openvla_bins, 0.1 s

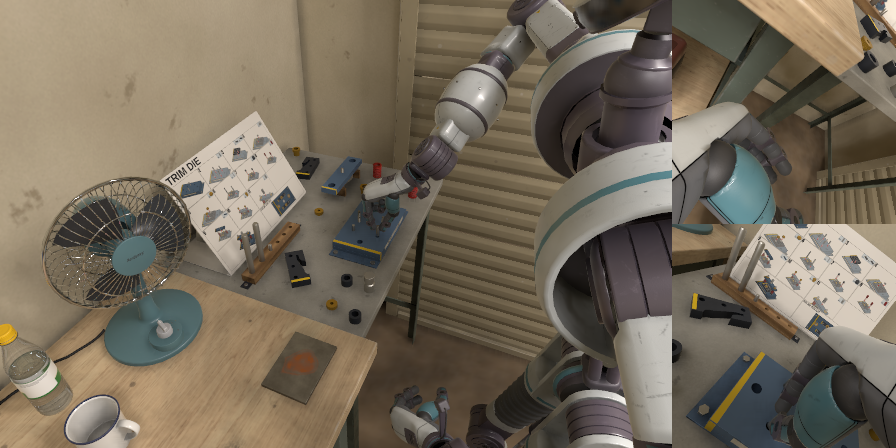R 114 1 1222, -1 77 64, -94 -23 26, 0, tips 22 45 153, 25 70 156, 9 55 79. L 200 376 993, 48 -19 85, 82 -25 -52, 40, tips 21 -27 153, 30 -88 155, 6 -88 154. Base. Camera 1695, -4 -78 -62

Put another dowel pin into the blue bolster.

128 128 128 129 126 131 0 128 128 128 128 128 128 128 128 128 128 128 128 128 128 128 87 128 128 128 128 128 128 128 128 128 128 128 128
